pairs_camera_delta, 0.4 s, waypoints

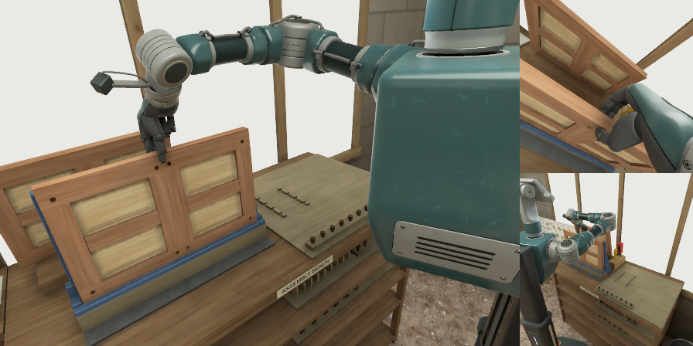R -219 -41 653, 7 90 42, -60 -30 74, 19, tips 16 29 124, 24 63 125, 7 63 125, -10 43 56, -22 42 51. Base. Camera 567, -8 -90 -43

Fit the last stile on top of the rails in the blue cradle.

position x=+0 y=+3 z=+1 grip=+5 thumb thumb_x=+0 thumb_y=-3 thumb_z=+0 index index_x=+0 index_y=+2 index_z=+0 middle middle_x=+0 middle_y=+2 middle_z=+0 ring ring_x=+0 ring_y=-1 ring_z=+0 little little_x=+0 little_y=+0 little_z=+0 | base forward=+0 left=+0 turn_left=+0.0
